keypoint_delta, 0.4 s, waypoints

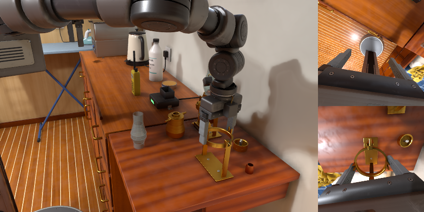R 170 375 608, -1 100 1, 86 0 52, 92. L -339 196 1033, 0 100 0, 56 0 -83, 110. Camera 490, 0 43 90, 100 -1 0

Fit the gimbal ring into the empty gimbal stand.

R500505500505501502496500497 L500500500
